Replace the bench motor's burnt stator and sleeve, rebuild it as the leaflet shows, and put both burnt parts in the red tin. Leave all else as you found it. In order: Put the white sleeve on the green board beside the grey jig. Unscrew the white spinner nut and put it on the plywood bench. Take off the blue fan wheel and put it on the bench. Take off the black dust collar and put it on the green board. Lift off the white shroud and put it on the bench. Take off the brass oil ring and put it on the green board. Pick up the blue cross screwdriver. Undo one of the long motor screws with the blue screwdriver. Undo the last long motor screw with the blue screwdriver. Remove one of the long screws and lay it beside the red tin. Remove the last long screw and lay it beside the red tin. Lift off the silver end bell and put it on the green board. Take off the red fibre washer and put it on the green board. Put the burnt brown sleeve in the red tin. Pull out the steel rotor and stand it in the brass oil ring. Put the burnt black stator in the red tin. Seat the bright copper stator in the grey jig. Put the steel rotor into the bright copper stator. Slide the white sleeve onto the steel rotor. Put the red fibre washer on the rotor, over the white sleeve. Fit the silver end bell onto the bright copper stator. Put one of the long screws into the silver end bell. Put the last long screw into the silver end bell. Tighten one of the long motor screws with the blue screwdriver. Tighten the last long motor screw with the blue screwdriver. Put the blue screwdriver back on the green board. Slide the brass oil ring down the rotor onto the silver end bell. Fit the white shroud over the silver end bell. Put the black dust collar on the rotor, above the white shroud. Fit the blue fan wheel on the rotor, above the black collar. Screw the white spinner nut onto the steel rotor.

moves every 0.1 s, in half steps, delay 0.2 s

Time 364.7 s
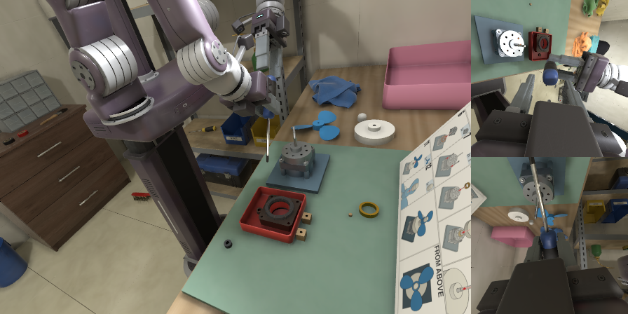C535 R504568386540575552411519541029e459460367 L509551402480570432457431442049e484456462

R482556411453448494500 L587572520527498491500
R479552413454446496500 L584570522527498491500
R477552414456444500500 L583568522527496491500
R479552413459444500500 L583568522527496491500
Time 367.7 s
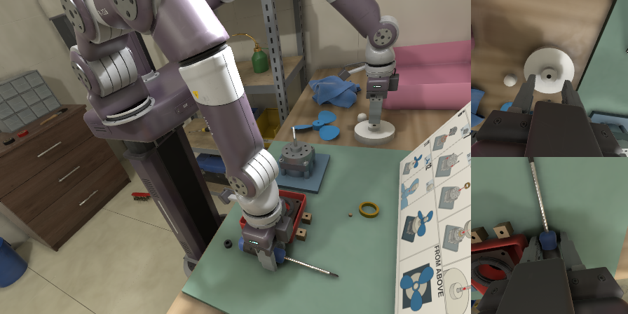C535 R491620326500600500454500411039e475496341 L580608418500600500455500411049e532504441

R499460503
R501444502
R498440501
R518446508500500500514
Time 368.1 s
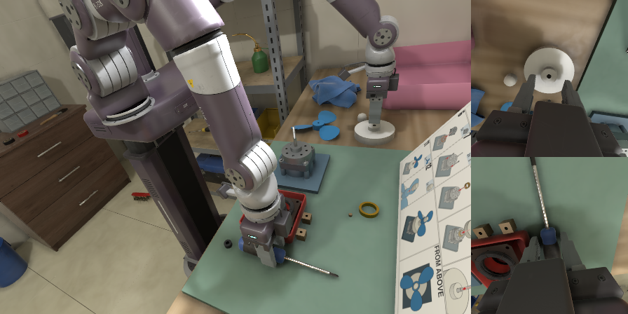C535 R491615326500600500454500411039e474493341 L580608418500600500455500411049e532504441

R556462521
R587482531
R601498537
R605508539502498499500
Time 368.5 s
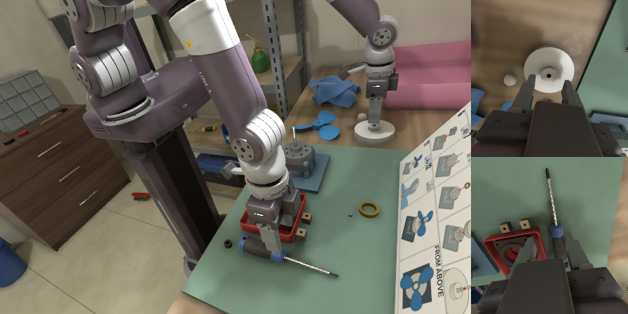C535 R501605330500600499454499411053e477485348 L580607418500600500455500411049e532504441

R605512539
R606514541
R606514541
R605514539
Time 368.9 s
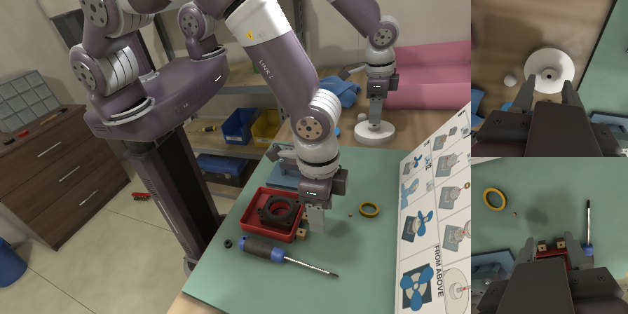C535 R523608337499600500454499411053e487494356 L580608418500600500455500411049e532503441

R607514538
R584510531
R539506517
hold
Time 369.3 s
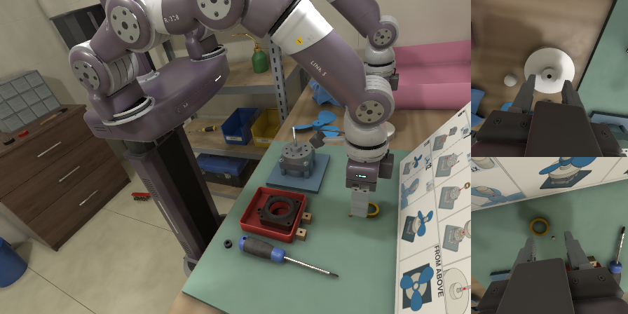C535 R543610344499600500454499411053e494504361 L580608418500600500455500411049e532503441

hold
R497498499
hold
hold
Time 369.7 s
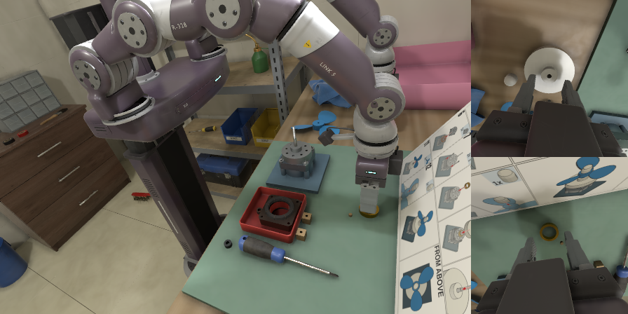C535 R545611345500600500454499411053e496508363 L580608418500600500455500411049e532503441

R499500498
hold
hold
hold
